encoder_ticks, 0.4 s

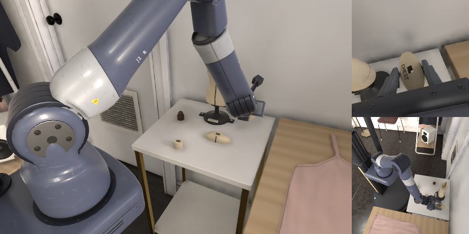R joints 20 61 90 -57 -35 -151, 655 -105 70, 80 22 -56, 26 -97 0, 50. Torso joints 481. Base. Camera -46 -388 507, 63 57 -54, 64 -76 -5
2279,2737,3070,1404,1648,334,50,481,0,0,2048

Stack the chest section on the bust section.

2315,2668,3012,1073,1533,537,47,481,0,0,2048
